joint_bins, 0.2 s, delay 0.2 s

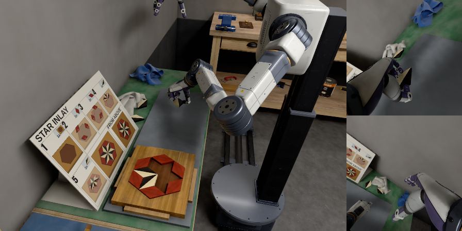R joints 112 9 -80 93 -105 98 -99, 516 70 444, 0 0 -100, 100 0 0, 96, tips 15 -12 123, 21 106 124, 4 106 125, -13 107 122, -28 104 102. L joints 41 49 -69 125 25 -72 57, 452 134 67, -2 2 -100, -96 28 2, 24, tips 17 -20 107, 17 -73 108, 7 -45 65, -10 -43 58, -22 -41 52. Torso joints 789. Camera 305 1139 711, 13 -80 -58, -98 -19 4

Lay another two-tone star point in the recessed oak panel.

128 128 128 128 128 128 128 255 128 128 128 128 128 128 128 128 128 128 128 128 128 128 128 123 152 134 125 140 148 121 23 128 128 128 128 128 128 128 128 128 128 128 128 128 128 128 128
